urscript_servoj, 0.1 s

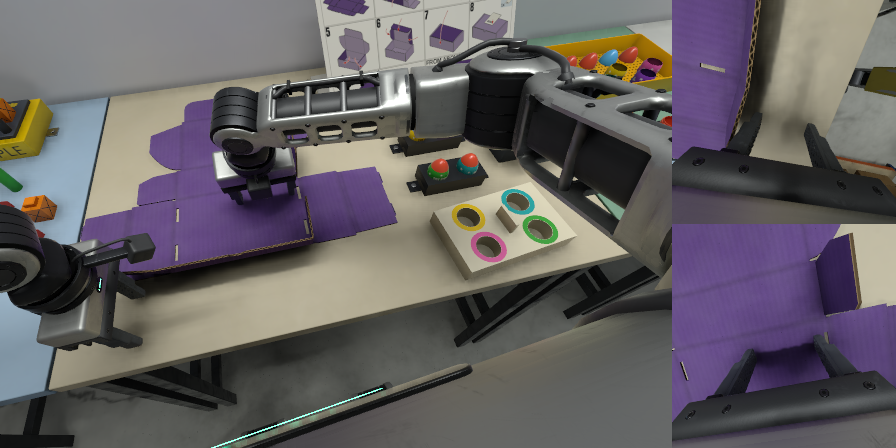R joints 70 13 -92 82 56 -78 78, 488 -8 17, 27 -2 -96, -6 -100 0, 80. L joints 75 60 -104 125 67 -69 -24, 323 208 21, 2 -6 -100, -100 6 -2, 60. Torso joints 417. Base. Head -17 57. Camera 104 -21 477, 52 -16 -84, -30 -96 0
servoj([1.2153, 0.2183, -1.6065, 1.4340, 0.9735, -1.3535, 1.3566]) # right
rq_move(70) # right
servoj([1.3025, 1.0424, -1.8186, 2.1795, 1.1746, -1.2072, -0.4155]) # left
rq_move(117) # left
set_torso([0.417])
set_base([0.000, 0.000, 0.0000])
set_head([-0.2995, 0.9999])

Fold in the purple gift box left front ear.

servoj([1.1968, 0.2079, -1.6179, 1.4022, 0.9674, -1.3300, 1.3475]) # right
rq_move(69) # right
servoj([1.3047, 1.0083, -1.8047, 2.1070, 1.2069, -1.1997, -0.4570]) # left
rq_move(70) # left
set_torso([0.416])
set_base([0.000, 0.000, 0.0001])
